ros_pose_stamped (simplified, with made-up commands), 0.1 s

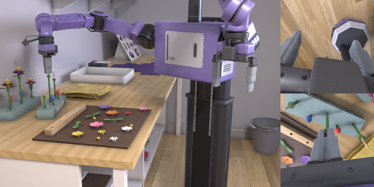R 501 -478 189, 0 0 -100, -26 -97 0, 4. L 456 401 254, 0 0 -100, 0 -100 0, 94. Base. Camera 1353 845 484, -72 -64 -26, -67 74 0
right_pose: {position: {x: 0.5011, y: -0.4778, z: 0.1887}, orientation: {x: -0.991, y: 0.132, z: 0.000, w: 0.001}}
right_gripper: {position: 0.0037}
left_pose: {position: {x: 0.4555, y: 0.4013, z: 0.2541}, orientation: {x: -1.000, y: 0.000, z: 0.000, w: 0.000}}
left_gripper: {position: 0.0940}
base: {forward: 0.0000, left: 0.0000, turn_left: 0.000}

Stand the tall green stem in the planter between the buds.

right_pose: {position: {x: 0.5008, y: -0.4773, z: 0.1880}, orientation: {x: -0.991, y: 0.132, z: 0.000, w: 0.001}}
right_gripper: {position: 0.0217}
left_pose: {position: {x: 0.4553, y: 0.4015, z: 0.2541}, orientation: {x: -1.000, y: 0.000, z: 0.000, w: 0.000}}
